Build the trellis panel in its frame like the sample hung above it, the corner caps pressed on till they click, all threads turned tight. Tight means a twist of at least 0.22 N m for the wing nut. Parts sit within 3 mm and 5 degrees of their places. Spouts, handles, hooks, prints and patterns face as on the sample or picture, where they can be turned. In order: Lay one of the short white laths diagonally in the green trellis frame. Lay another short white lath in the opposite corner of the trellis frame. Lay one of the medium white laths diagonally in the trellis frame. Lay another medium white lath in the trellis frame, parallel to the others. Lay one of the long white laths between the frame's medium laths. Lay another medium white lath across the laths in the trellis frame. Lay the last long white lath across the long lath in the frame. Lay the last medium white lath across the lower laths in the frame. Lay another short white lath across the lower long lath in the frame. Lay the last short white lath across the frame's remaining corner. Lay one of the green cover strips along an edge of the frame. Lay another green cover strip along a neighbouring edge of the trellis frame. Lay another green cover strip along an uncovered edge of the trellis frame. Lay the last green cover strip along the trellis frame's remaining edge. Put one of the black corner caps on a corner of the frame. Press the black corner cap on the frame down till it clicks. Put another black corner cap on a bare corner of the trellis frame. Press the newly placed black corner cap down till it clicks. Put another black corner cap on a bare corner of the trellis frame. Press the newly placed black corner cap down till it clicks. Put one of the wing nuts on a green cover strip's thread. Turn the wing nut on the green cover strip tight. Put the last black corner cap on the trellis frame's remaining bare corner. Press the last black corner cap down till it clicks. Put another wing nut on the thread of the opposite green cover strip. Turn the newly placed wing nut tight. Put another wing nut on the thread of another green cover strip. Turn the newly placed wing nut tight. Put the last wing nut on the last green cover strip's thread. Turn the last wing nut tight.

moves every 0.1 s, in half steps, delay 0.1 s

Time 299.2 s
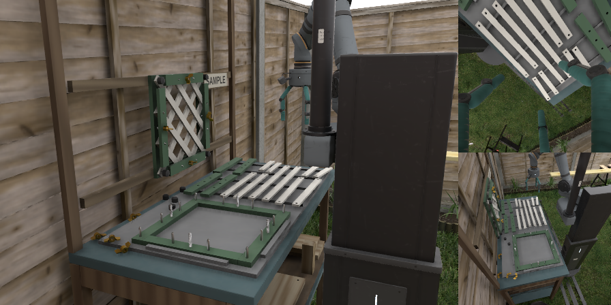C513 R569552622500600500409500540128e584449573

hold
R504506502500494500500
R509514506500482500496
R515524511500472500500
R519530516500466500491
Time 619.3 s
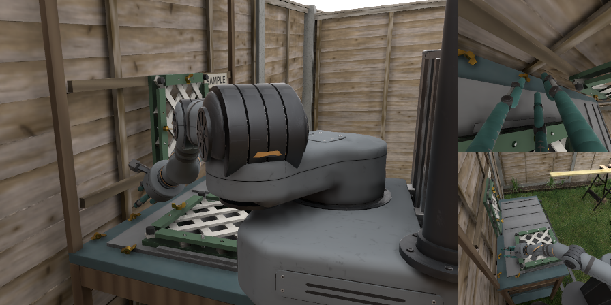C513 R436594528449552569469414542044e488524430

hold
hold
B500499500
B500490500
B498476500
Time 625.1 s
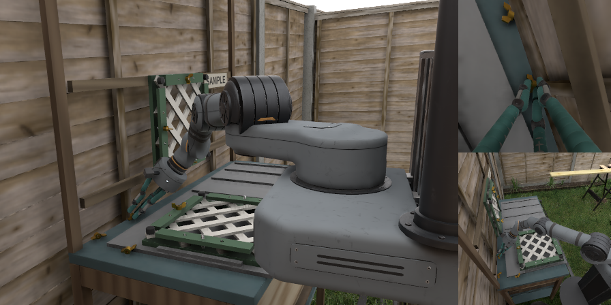C513 R425611541432573504427433490016e491526490

hold
hold
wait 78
R507490500
R519478499
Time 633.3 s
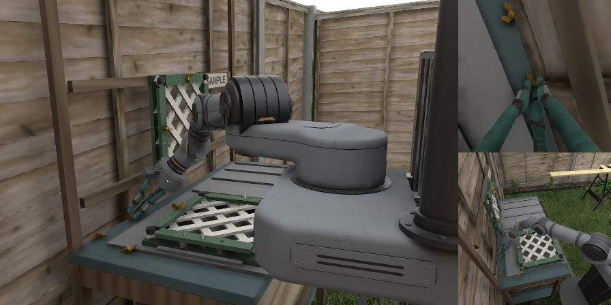C513 R425611541432573504427433489015e491526490

R534462495499500498500
R544450493496502498500
R540454483486508495500
R528468474477512492500
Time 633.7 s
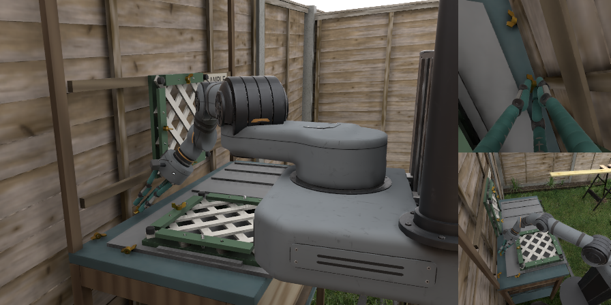C513 R431603541432574505426433491015e494517489

R513482471471516491500
R503492470469518491500
R498498470470520490500
R496500468470520490500
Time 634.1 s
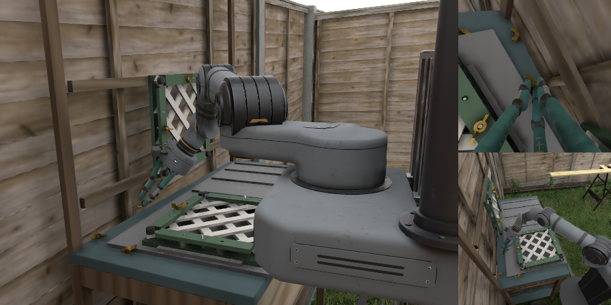C513 R435598535437578497423438513015e494508489

R496500468472520488500
R496502471472520488500
R496500471472520488500
R496500471473520487500
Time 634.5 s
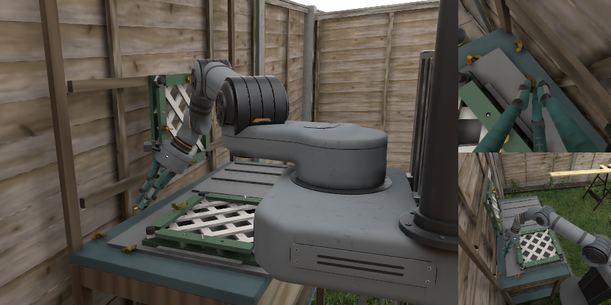C513 R434598528443581489422450537015e491506489

R495500469472522486500
R495502469472522486500
R496502471475520486500
R496500471474520484500
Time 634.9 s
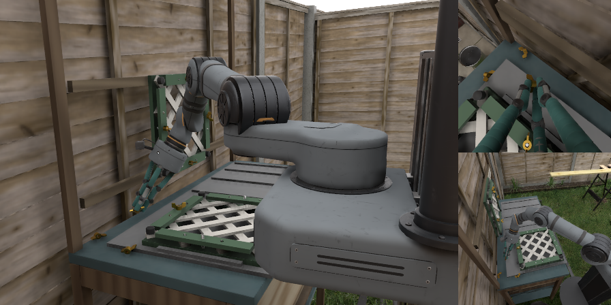C513 R433598521449584481426468559015e488505489

R496500471475522483500
R496500468475522483500
R496500468475522483500
R496500471477522482500
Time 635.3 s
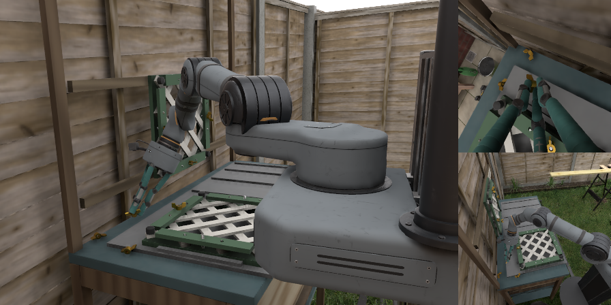C513 R432598514456585473434490574015e485505488

R496500471477522482500
R495502469477520482500
R495502469479520481500
R494506468479520481500
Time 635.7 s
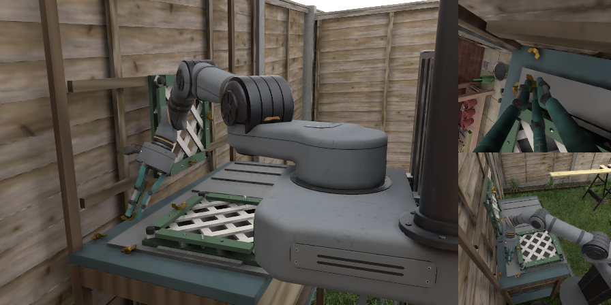C513 R431599507463585463449515585015e482507488

R486518468485514486500
R483528473493508493500
R487526482
R495518494
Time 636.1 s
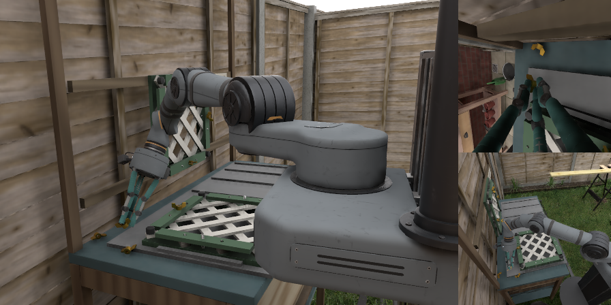C513 R429602501467585458459527587015e479511487

hold
R500502500
hold
hold
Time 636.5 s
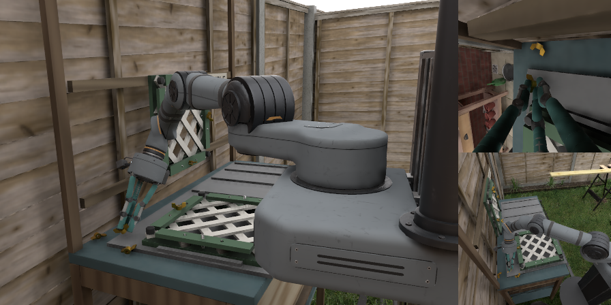C513 R428605500467585459459527587015e478512487

hold
R501500502
hold
hold
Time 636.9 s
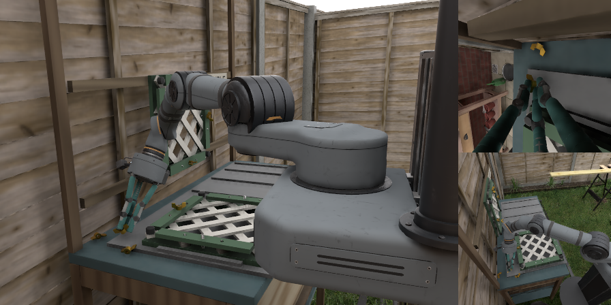C513 R428605500467585459459527587015e478512487

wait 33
R499508498
R500516497
R502518499
R500514500500500500511
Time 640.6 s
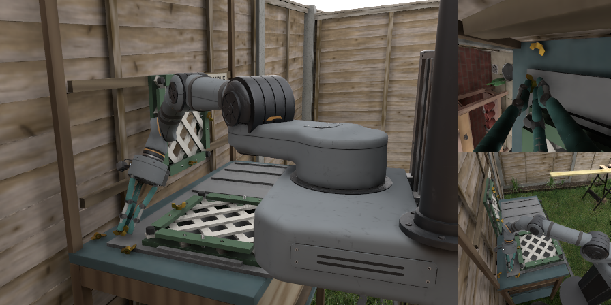C513 R428606500467585458459527587015e478514487

R500508500
hold
hold
hold
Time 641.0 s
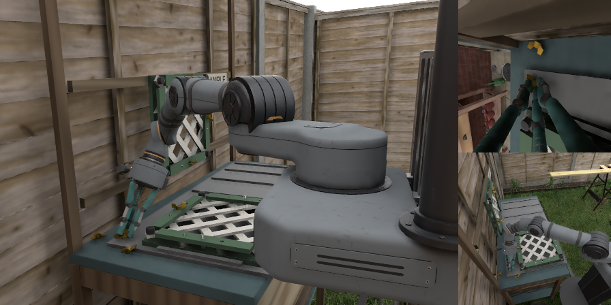C513 R428608500467585458459527587015e478515487

hold
hold
hold
hold
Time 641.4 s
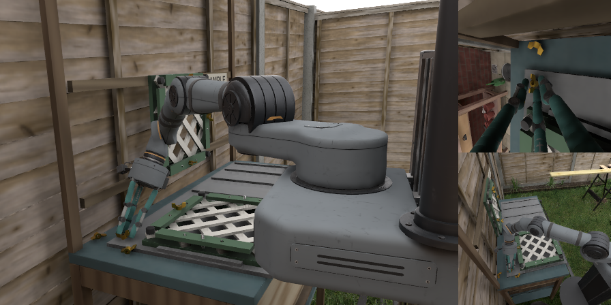C513 R428608500467585458459527587026e478515487

hold
R504492505
R507482510
R511474512
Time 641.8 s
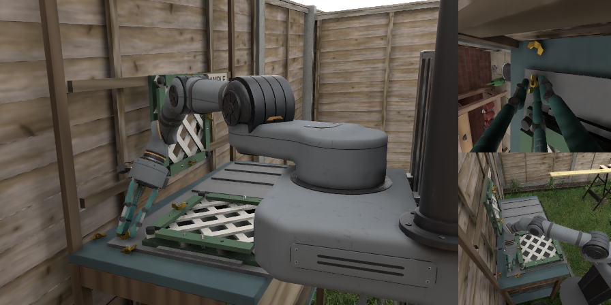C513 R429608500467585458459527587027e479515487

R512470513
R511474512
R506482508
R502492503
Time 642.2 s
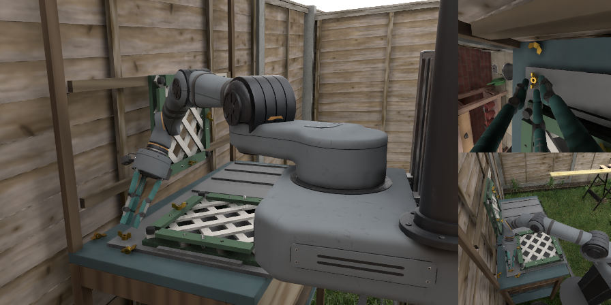C513 R431602503467585459459527587026e481511488

hold
hold
hold
R499500498503508493500
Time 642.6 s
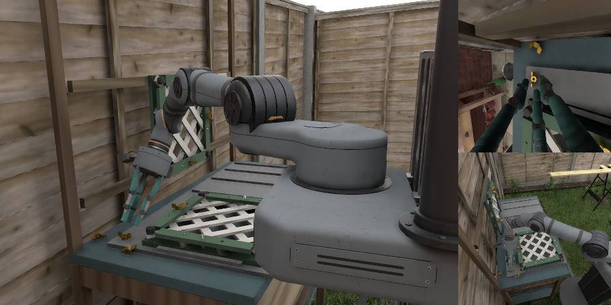C513 R431601503467585458459527587026e481510488

R496500495505514486500
R496500491506518481500
R496500491506522478500
R495502494509526479500
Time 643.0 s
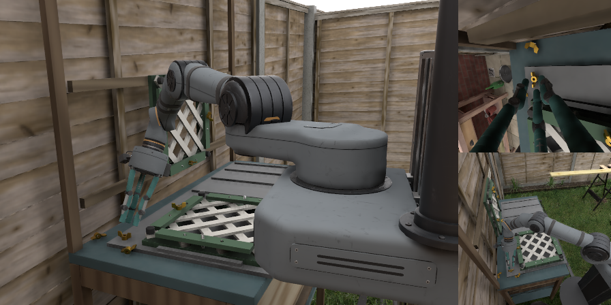C513 R431601502472589465473528592026e478506485

R495502494511526477503
R496500491511526477500
R494500492510526480500
R495500494511526482500
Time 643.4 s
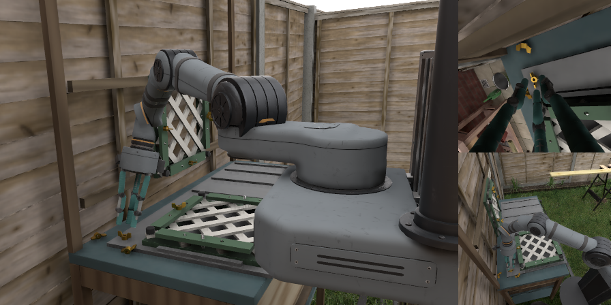C513 R430601500481595477496523597029e472500477

R495500494511526482500
R496500491513526481500
R496500491514526482500
R494498492515528484503
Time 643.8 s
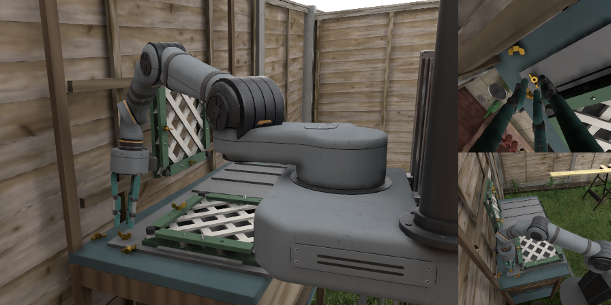C513 R429601499491599488518513597029e467497469

R495500494514526485500
R496504495510520490500
R498508497507514493500
R500508497
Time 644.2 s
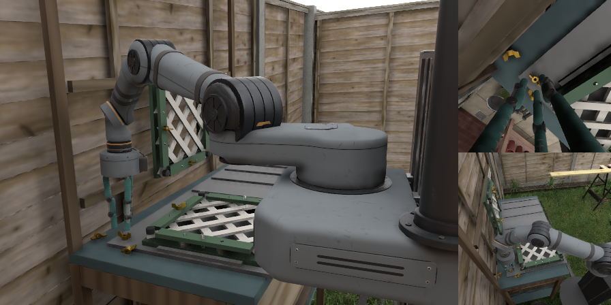C513 R428601498499600498536502593033e462496462

hold
hold
hold
hold
R500508500502500499500
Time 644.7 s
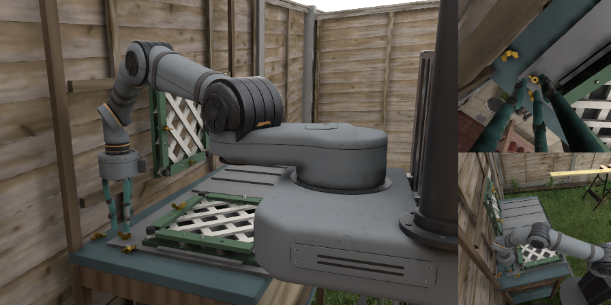C513 R428602497500600499537501593032e461496461

R500518500
R500526500
R501528502
R501524502
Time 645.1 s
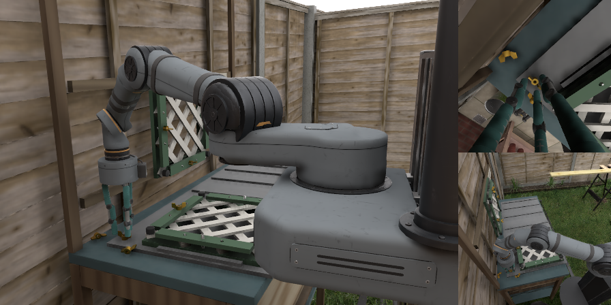C513 R428607497501600500537500593033e460499461

R498516501
R499508498
R500502500
hold
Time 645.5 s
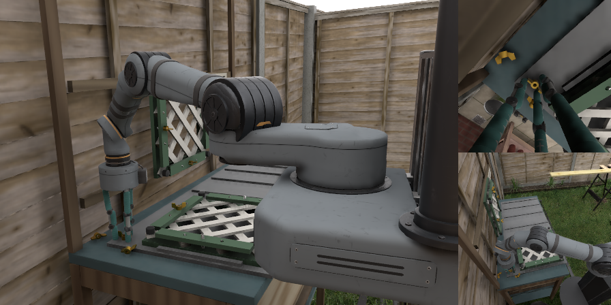C513 R428610497501600500537500593032e460502462

R500500500501500502467
hold
hold
hold
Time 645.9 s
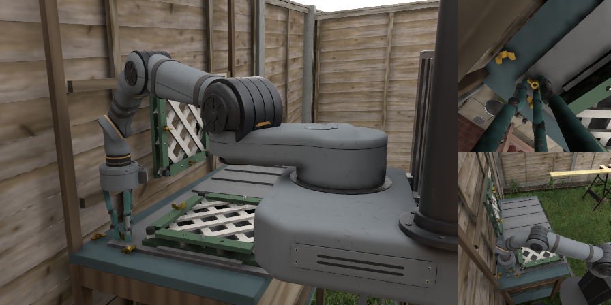C513 R428610497500600500537500593023e460501461

hold
hold
hold
hold
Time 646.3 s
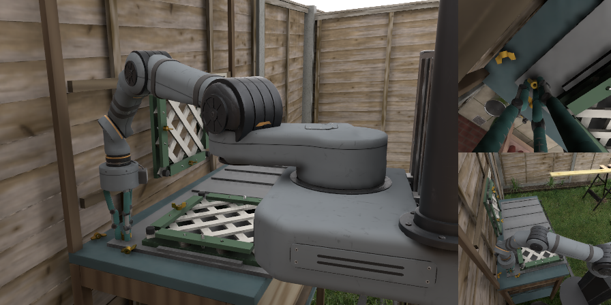C513 R428610497500600500537500593018e460501461

hold
hold
R500488500
R500470500
R504446499
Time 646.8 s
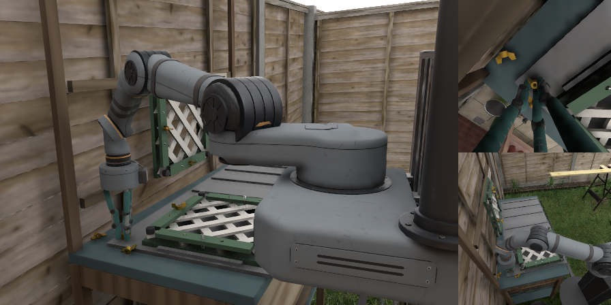C513 R428609497500600500537500593017e460501461

R516430498
R549442499
R584464500499502498500
R604480501
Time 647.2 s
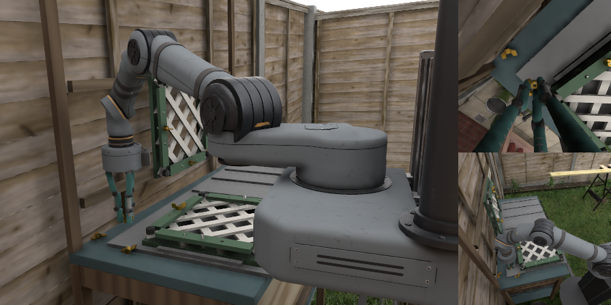C513 R433596497499600501537499593017e464489459

R610490499
R610496499
R610496499e558474502
R610494499498502497500e558480502
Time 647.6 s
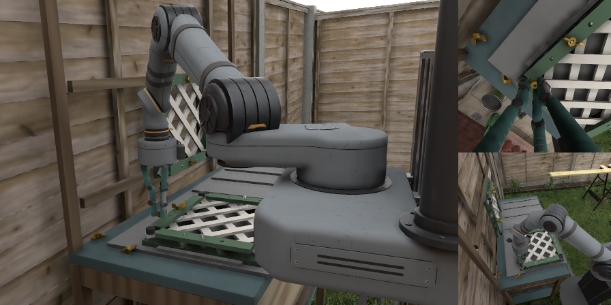C513 R456593497499600501538500592017e477479459

R610494499e559478506
R609494500
R610494502
R612494500
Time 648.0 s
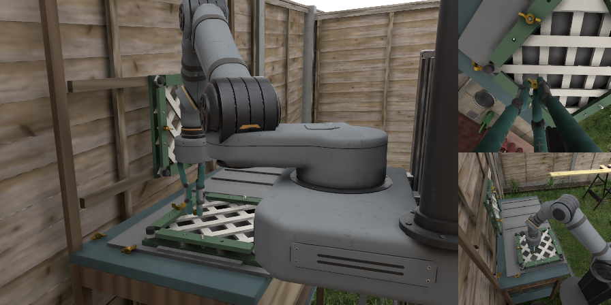C513 R480592497500600500539500592017e491474460

R610494499499502498500
R610494499
R609494500
R608494498
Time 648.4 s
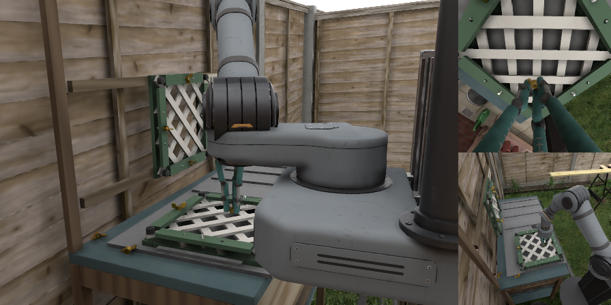C513 R505590497500600500539500592017e506470461

R606494500500502500500
R592494500
R572498500
R540504501
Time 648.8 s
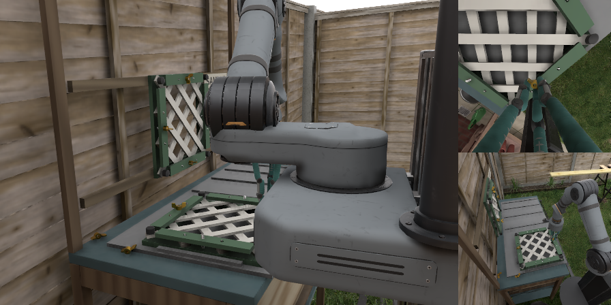C513 R528589497499600500540500592017e520468463

R514510499500500497500
R503508500
R499504498
hold
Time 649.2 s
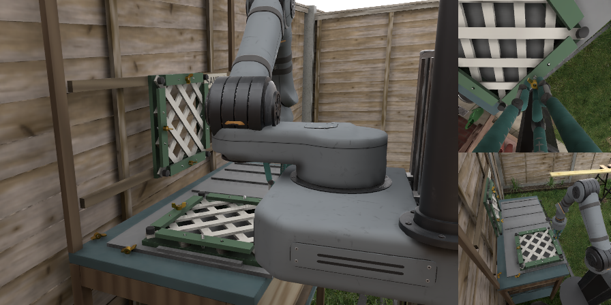C513 R533590497500600500540500592017e523469464

hold
hold
R500508503
R500514503
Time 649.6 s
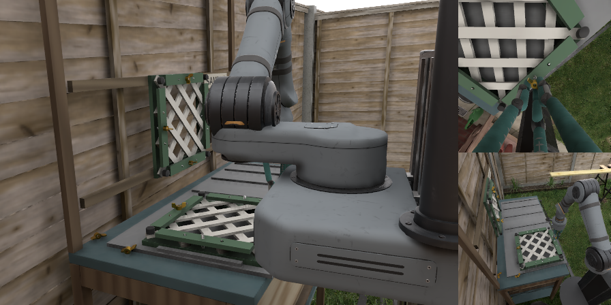C513 R533591497500600500540500592017e523469464

R500520503
R500524503
R500520503
R500514500
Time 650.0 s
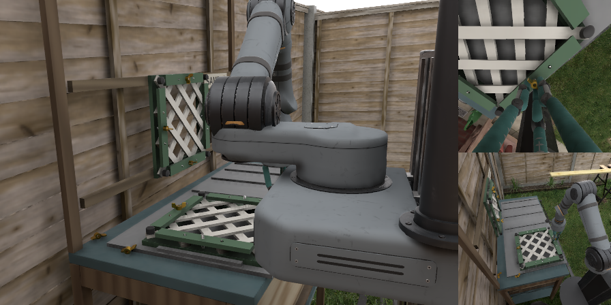C513 R533595497500600500540500591017e524472466

R500510500
R500508500
R500506500
R500502500
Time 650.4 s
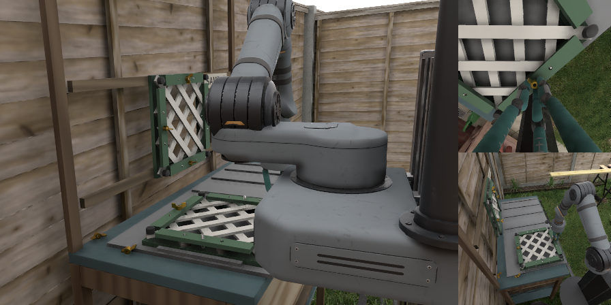C513 R533598497500600500540500592017e524474467

hold
hold
hold
R500498500500500500511
hold
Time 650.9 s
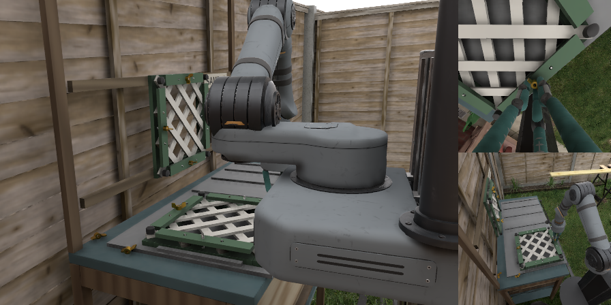C513 R533598497500600500540500592017e524474468

hold
hold
R500498500
R500486500
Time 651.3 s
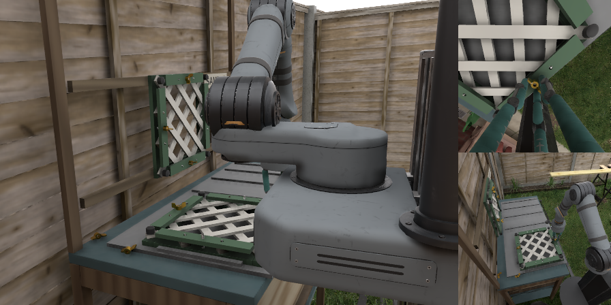C513 R533598498500600500540499592029e524474467

R500474500
R499472498
R498476497
R493488487
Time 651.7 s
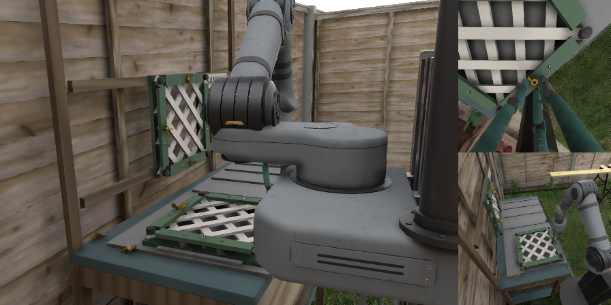C513 R533593497500600500540499591028e524471465

R490500475498500501471
R486504471
R487506472
R493506483
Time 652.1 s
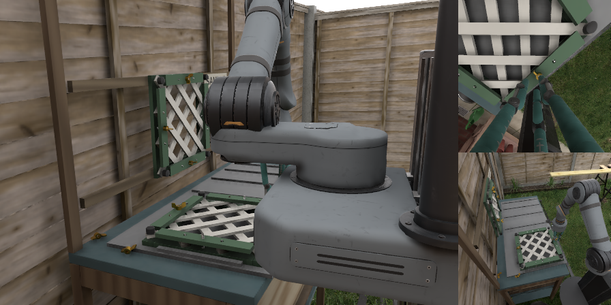C513 R531592493500600500540500592024e522469462

hold
hold
hold
hold
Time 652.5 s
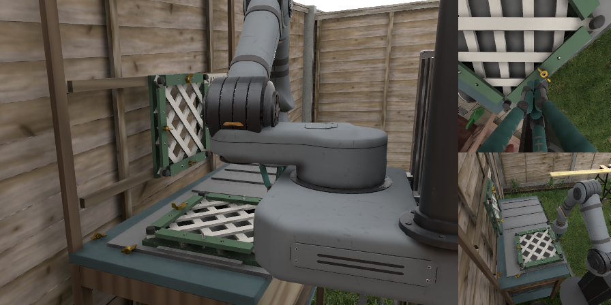C513 R530593491500600500540500591002e522468462

hold
R501506502
R501512502
R501512502
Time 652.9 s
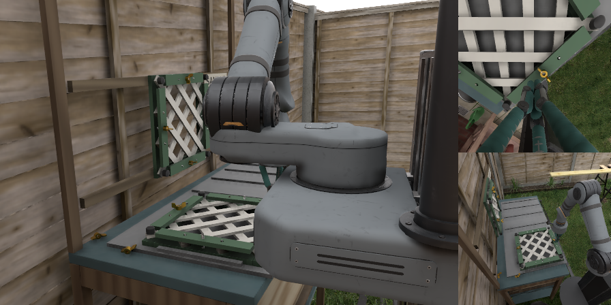C513 R530593491500600500540500592002e522469462

R500512503502500499500
R496508505502496499500
R491502509500492500500
R484500519500484500500
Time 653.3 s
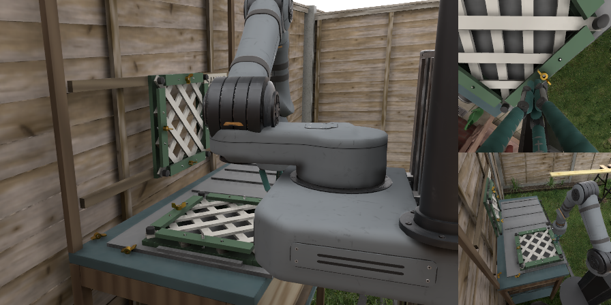C513 R530596492500600500539500592002e522471463

R481500529500474500500
R489500540500468500500
R503500545500466500500
R523500542501464502500
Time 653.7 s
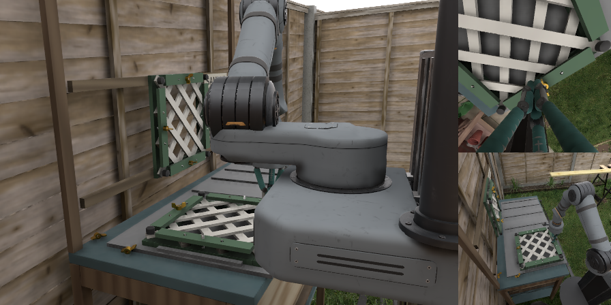C513 R527596497500600500522500597002e520472467

R538500532501462502500
R548500515503462500500
R550502494502464499500
R542500472502464499500
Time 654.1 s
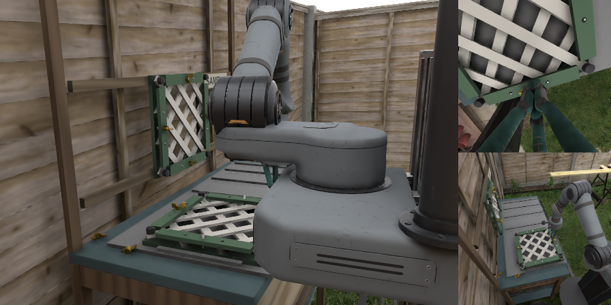C513 R533596504500600500494500600002e525474471

R525500457500464500500
R504500448499462498500
R485500449499462498500
R467500462497464500500
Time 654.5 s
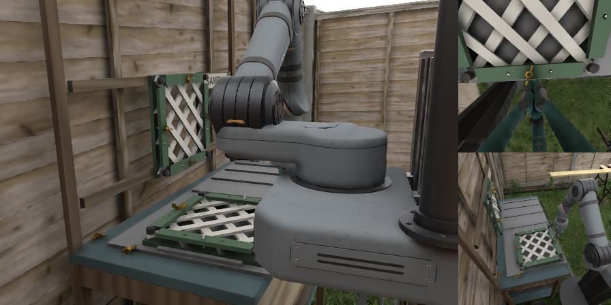C513 R539596497500600501466499594002e529471468

R456500480497464500500
R450502502497462500500
R452502520498462501500
R465502537498462501500
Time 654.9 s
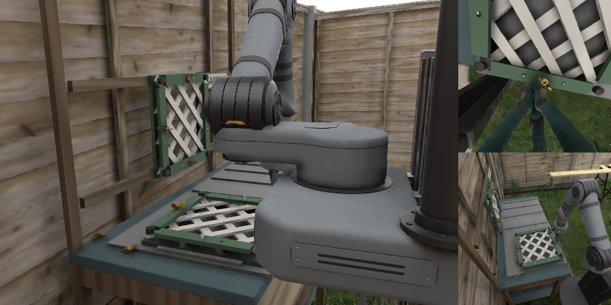C513 R531596492501600500442500581002e523470465

R485500548501464502500
R509500550501464502500
R529500546503464500500
R543500528500464500500
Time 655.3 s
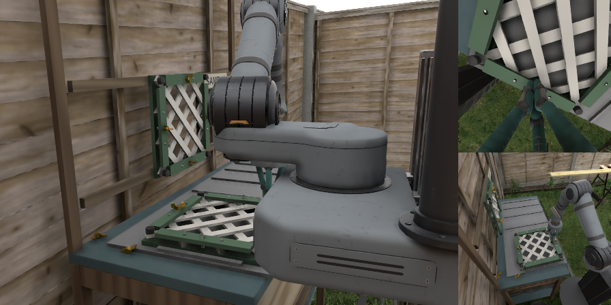C513 R527596500500600500421500561002e521472471

R549500509500464500500
R547500486503464500500
R541500465502464499500
R522498452499462498500e511490475
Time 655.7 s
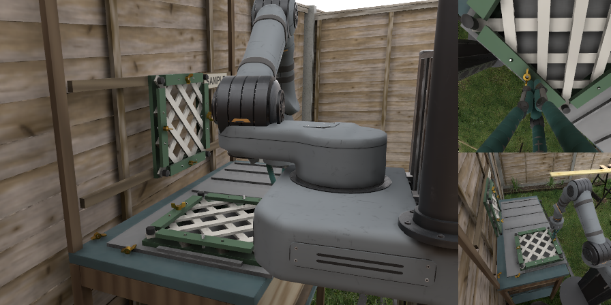C513 R536596503500600500407500537002e528472473

R501500450499462498500
R477500458499464498500
R460502465497464500500
R451502484497462500500
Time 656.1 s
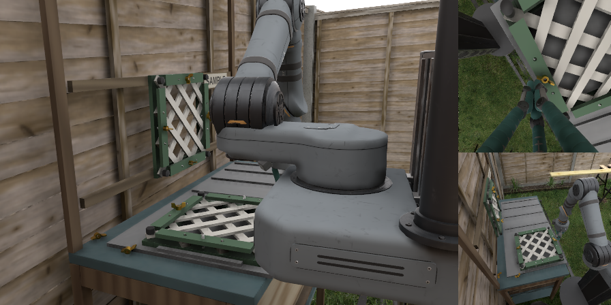C513 R538596494500600501400500509002e528470467

R452500505498462501500
R460500527500464500500
R473500542500464500500
R492500550501464502500
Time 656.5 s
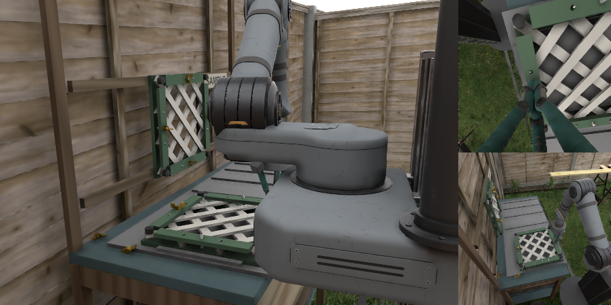C513 R528596494501600500402501481002e522470468

R513502552501462502500
R533500538501462502500
R546500523503464500500
R551500502502464499500
